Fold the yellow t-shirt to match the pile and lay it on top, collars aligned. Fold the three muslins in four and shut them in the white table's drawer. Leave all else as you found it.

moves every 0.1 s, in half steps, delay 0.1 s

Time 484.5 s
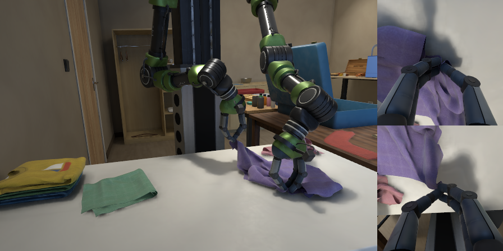C514 R535565449501600500403501477000t500496644i512504646m488503646e461510510 L563586398500600500401500484000t500508646i512493647m488493647e581500482

Lt500496498i500503498m500503498
Lt500486493i500510495m500511495
Lt500478488i500516491m500518491
Lt500474485i500520490m500521490
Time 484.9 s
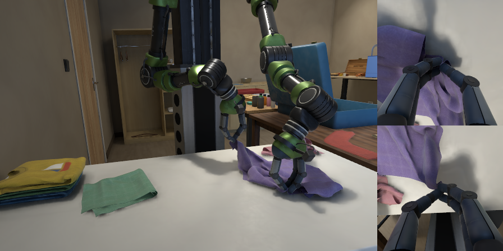C514 R535565449501600500403501477000t500496644i512504646m488503646e461510510 L563586398500600500401500484000t500507646i512495647m488495647e581500482

Lm500520490
Lt500476486
L500504504
hold
L497506505
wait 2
L500504504
hold
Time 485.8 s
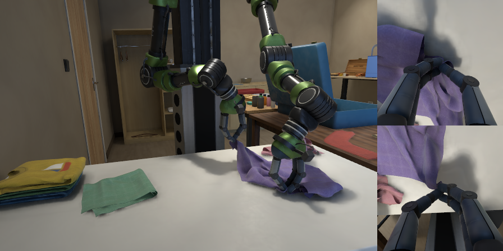C514 R535565449501600500403501477000t500496644i512504646m488503646e461510510 L563586398500600500401500484000t500506645i512496646m488495647e581500482

hold
L500506504
hold
hold
L500504504
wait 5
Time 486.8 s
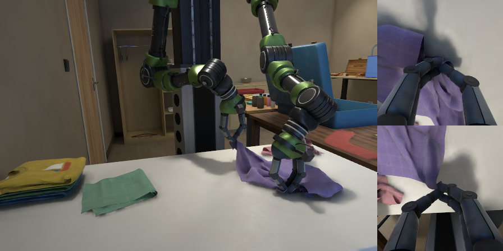C514 R535565449501600500403501477000t500496644i512504646m488503646e461510510 L563586398500600500401500484000t500506645i512496646m488495647e581500482

hold
L498484504
L497470505
L494456504500498500500
L492454503
L485452499500494500500
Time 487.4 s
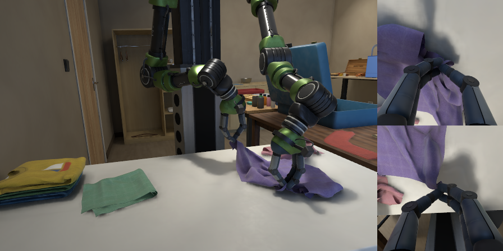C514 R535565448501600500403501477000t500496644i512504646m488503646e461510511 L562582399500600500401500483000t500506645i512497646m488495647e580502485

L481454497500492500500
L476456494500490500500
L472460493500492500500
L479472496
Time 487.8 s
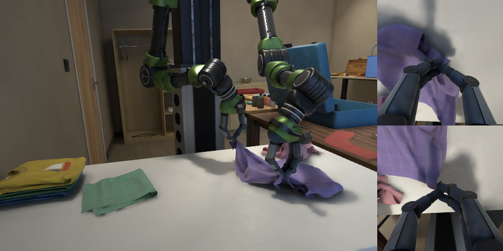C514 R535565449501600500403501477000t500496644i512504646m488503646e461510511 L559574398500600500402500479000t500506645i512497646m488495647e579503487

L489486499
hold
hold
hold
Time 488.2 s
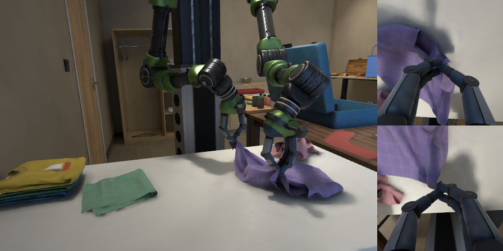C514 R535565449501600500403501477000t500496644i512504646m488503646e461510511 L556571397500600500403500477000t500506645i512497646m488495647e578503487

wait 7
L503498504500498500500
R503498504500498500500 L505498503 B500500498
R505498503 L507498504 B500500496
R507500504500498500500 L511498505500498500500 B500500495
R508500502500496500500 L514500507500496500500 B500500494
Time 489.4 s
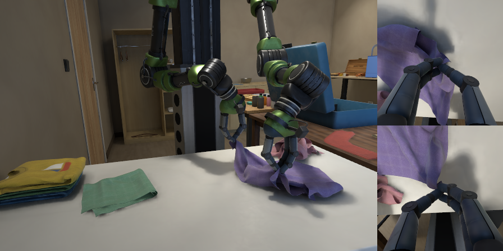C514 R535565449501600500403501477000t500496644i512504646m488503646e461511511 L556571397500600500403500477000t500506645i512497646m488495647e578503487

R510500503 L517500506 B500500492
R512498504500496500500 L521500506500496500500 B500500490
R513498505500496500500 L523498507500496500500 B500500489
R515498505500494500500 L527498509500494500500 B500500488
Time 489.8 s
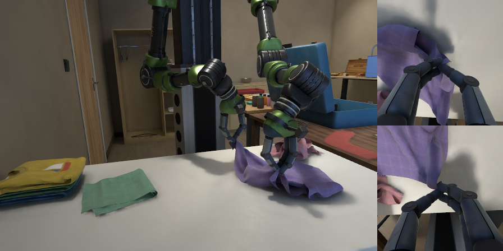C514 R534565448501600500403501477000t500496644i512504646m488503646e461511510 L556571397500600500403500477000t500506645i512497646m488495647e578504486

R518500505500494500500 L529498510500494500500 B500500487
R520500506500492500500 L531498509498492499500 B500500486
R521500506500492500500 L535498511500492500500 B500500484
R521498506500492500500 L537500512500492500500 B500500483
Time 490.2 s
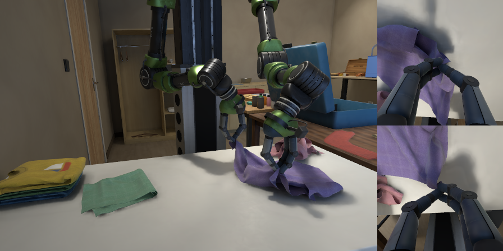C514 R534565448500600500403500477000t500496644i512504646m488503646e461512510 L556571397500600500403500477000t500506645i512497646m488495647e579505487

R524498506500492500500 L538498513500492500500 B500500482
R525498504500492500500 L540500514500490500500 B500500481
R527500505500490500500 L542498515500490500500 B500500480
R526500506500490500500 L546500515500490500500 B500500479
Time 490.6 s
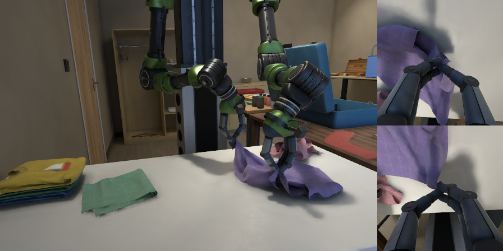C514 R534565449500600500403500477000t500496644i512504646m488503646e461513510 L556571397500600500403500477000t500506645i512497646m488495647e579507487

R528498507500490500500 L546498515500490500500 B500500478
R529498508500490500500 L548500516501490498500 B500500478
R530498507500488500500 L549498514499490497500 B500500477
R530500507500488500500 L551498515498488499500 B500500477
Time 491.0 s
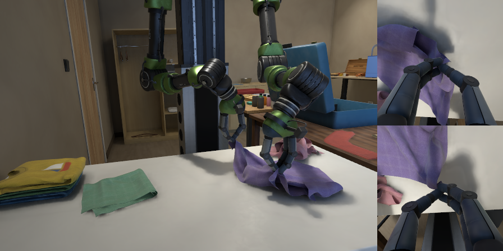C514 R534565449500600500403500478000t500496644i512504646m488503646e461514510 L555571397500600500403500477000t500506645i512497646m488495647e579509487

R530500507501488498500 L553498516500488500500 B500500476
R532500507501490498500 L553498516500488500500 B500500476
R533498506498488499500 L552500517500488500500 B500500475
R532498507500488500500 L552500517500488500500 B500500475
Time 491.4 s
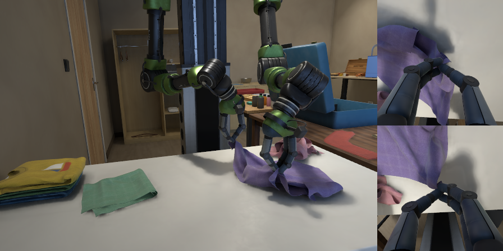C514 R534565448500600500403500477000t500496644i512504646m488503646e461515511 L555571397500600500403500477000t500506645i512497646m488495647e579511487

R532498507500488500500 L554498517500488500500 B500500475
R532498507500488500500 L554498517501488498500 B500500476
R532500507500488500500 L554498517501488498500 B500500476
R532500507500488500500 L553500516500488500500 B500500475
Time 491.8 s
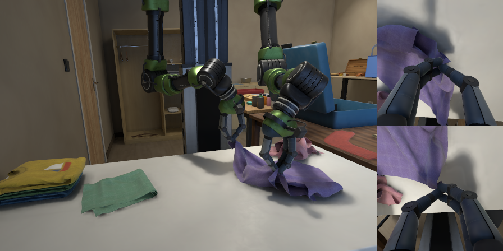C514 R534565449500600500403500477000t500496644i512504646m488503646e462516511 L555571397500600500403500477000t500506645i512497646m488495647e579512487

R532500507501488498500 L553500516500488500500 B500500475
R532498507501488498500 L551498515500490500500 B500500476
R531498505500490500500 L550500517501490498500 B500500477
R530498507500490500500 L549498514500490500500 B500500478
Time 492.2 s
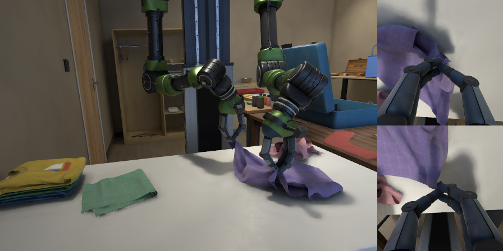C514 R534565449500600500403500477000t500496644i512504646m488503646e463517512 L555571397500600500403500477000t500506645i512497646m488495647e578514487

R529498506500490500500 L548500516500488500500 B500500478
R529500506500490500500 L546498515500490500500 B500500478
R526500506500490500500 L545498514499490497500 B500500479
R526498506498490499500 L543498513499490497500 B500500480
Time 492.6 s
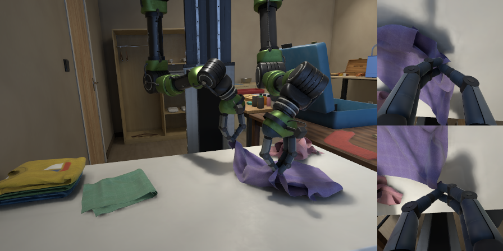C514 R534565448500600500403500478000t500496644i512504646m488503646e464517512 L555571397500600500403500477000t500506645i512497646m488495647e577515487

R524498506499490497500 L541500512500490500500 B500500481
R524500506501492498500 L539500511500492500500 B500500483
R521500506500492500500 L537498512500492500500 B499500484
R520498506500492500500 L534498513500492500500 B499500484
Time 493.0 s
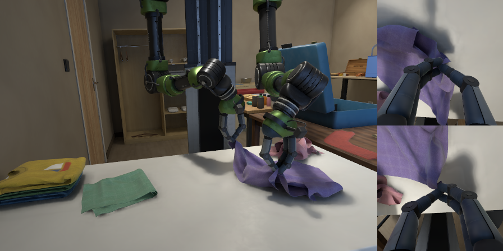C514 R534565448501600500403501477000t500496644i512504646m488503646e464517513 L555571397500600500403500477000t500506645i512497646m488495647e577515487

R518498505500492500500 L532498512500492500500 B500501485
R518498505500494500500 L529498510500494500500 B501501487
R516500504500494500500 L526500506501494498500 B500500489
R514500503 L521500506 B500499490
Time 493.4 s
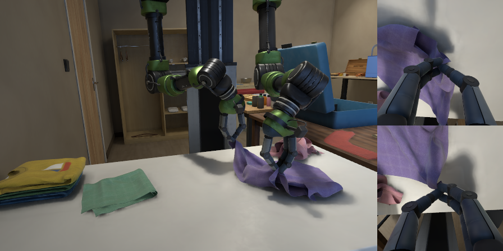C514 R534565449500600500403500477000t500496644i512504646m488503646e466517514 L556571397500600500403500477000t500506645i512497646m488495647e576516487

R512498504500496500500 L519498507500496500500 B500500491
R509498505500496500500 L516498508498496499500 B500500492
R507498504 L513498505 B500500493
R505500503 L512498504500498500500 B500500495
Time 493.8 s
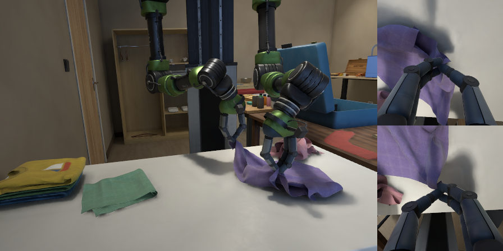C514 R534565449500600500403500477000t500496644i512504646m488503646e466517514 L556571397500600500403500477000t500506645i512497646m488495647e576516487

R504500502 L508498502500498500500 B500500497
R504500502500498500500
hold
hold
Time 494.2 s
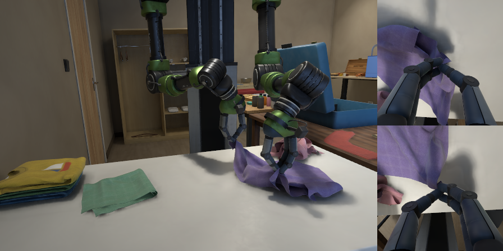C514 R534565449500600500403500477000t500496644i512504646m488503646e466517514 L556571397500600500403500477000t500506645i512497646m488495647e575516487

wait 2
R499496502 L499494502
R499484502e500486500 L499484502e501486498
R499468502e500468500 L499468502e501468498
R499452502e501454498 L499452502e501454498
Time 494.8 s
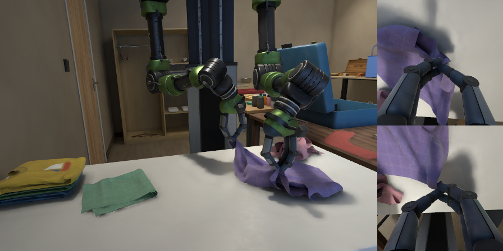C514 R535564449500600500403500477000t500496644i512504646m488503646e466517514 L556570397500600500403500477000t500506645i512497646m488495647e575516487

R499440502e501450498 L499440502e501450498
R499438502e501450498 L499438502e501450498
R499444502e501450498 L499444502e501450498
R499448502e501450498 L499448502e501450498
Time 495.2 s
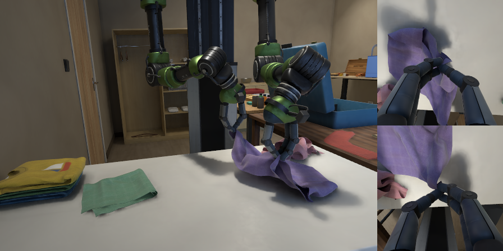C514 R535554449500600500403500477000t500496644i512504646m488503646e466508514 L556560397500600500403500477000t500506645i512497646m488495647e575507487

R499452502e500450500 L499450502e501450498
R499452502e500450500 L499450502e501450498
R501450503e500450500 L501448503e501450498
R501448503e500450500 L501448503e501450498
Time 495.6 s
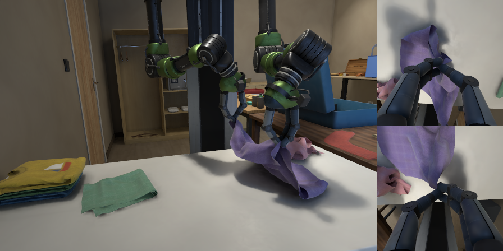C514 R535546448500600500403500477000t500496644i512504646m488503646e466499514 L556551397500600500403500477000t500506645i512497646m488495647e575498487

R499456502e500450500 L501456503e500450500
R499472502e500458500 L499472502e500458500
hold
hold
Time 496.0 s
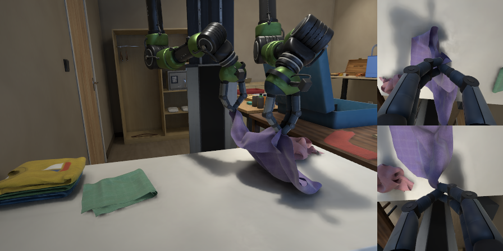C514 R535538448500600500403500477000t500496644i512504646m488503646e466491514 L556543397500600500403500477000t500506645i512497646m488495647e575490487

hold
hold
hold
hold
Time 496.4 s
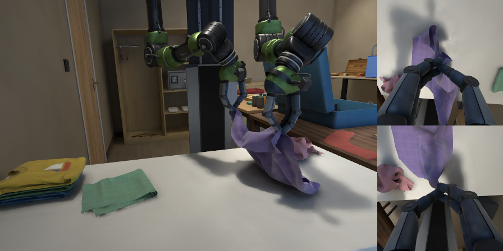C514 R535538448500600500403500477000t500496644i512504646m488503646e466490514 L556543397500600500403500477000t500506645i512497646m488495647e575489487

hold
hold
hold
hold
hold
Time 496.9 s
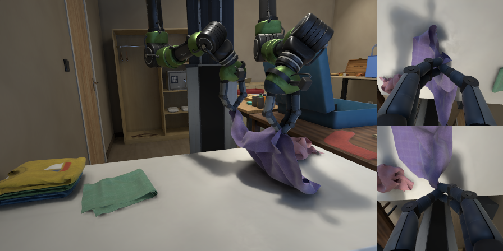C514 R535538449500600500403500477000t500496644i512504646m488503646e466490514 L556543397500600500403500477000t500506645i512497646m488495647e575489487

hold
hold
hold
hold
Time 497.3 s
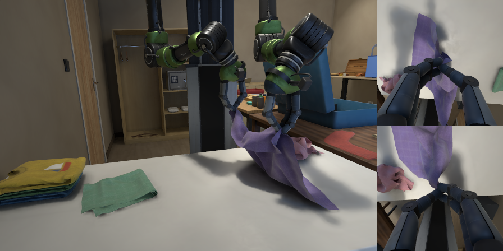C514 R535538449500600500403500477000t500496644i512504646m488503646e466490514 L556543397500600500403500477000t500506645i512497646m488495647e575489487

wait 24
R485482499497502501500 L492482498497496501500
R472464493492502503500 L484464492494490504500
R459452488489502503500 L478448486489488503500
R453448487487502504500 L474444485488486505500
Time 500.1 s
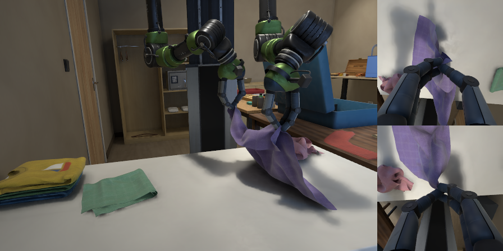C514 R533535448500600498403499477000t500496644i512504646m488503646e466490515 L555541396500600498403499475000t500506645i512497646m488495647e575489488

R447446484486502506500 L471442483488484505500
R446444483486502506500 L470442480488484505500
R443442480486504506500 L466442478486482506500
R439442478486504506500 L465442476486482506500
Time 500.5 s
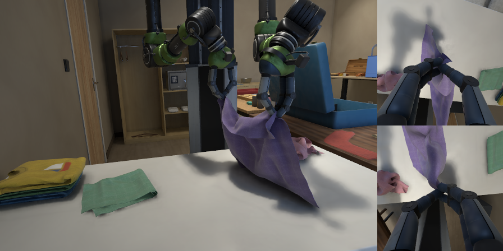C514 R524525445497599490402495479000t500496644i512504646m488503646e464490518 L550531392497600491406494466000t500506645i512497646m488495647e575489489

R435444478485504508500 L464442477486480506500
R430448478483504507500 L464442475486480506500
R430450478482502509500 L462446474485480508500
R429452477482502509500 L460448473486482513500
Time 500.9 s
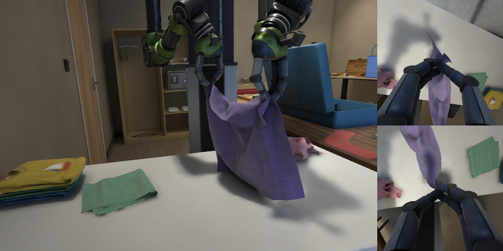C514 R512515440493598481402490482000t500496644i512504646m488503646e463489520 L544520387495598482411488456000t500506645i512497646m488495647e574489488

R430454475483502511500 L462452474487482516500
R430458475483504511500 L462454474490482520500
R431462476482504513500 L463458472490482520500
R430464478482504513500 L463460472491482518500
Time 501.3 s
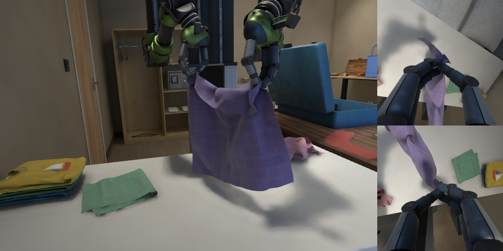C514 R499507435488595470403482485000t500496644i512504646m488503646e463489522 L537512382489596474419476447000t500506645i512497646m488495647e573488487

R432468479483502511500 L464466475492484516500
R435472478486502511500 L464468477492486516500
R438476480486502511500 L469472477492486516500
R446478482487502509500 L471476478493488514500
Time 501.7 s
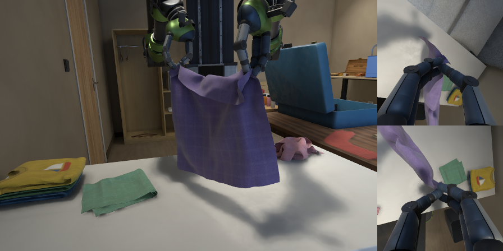C514 R487501430481590461404475488000t500496644i512503646m488503646e464489523 L530505377482593468427465441000t500505645i512497646m488495647e572488485

R465486489 L480484487495492509500
R484492496 L491492495497496505500
hold
R499498502499500502500
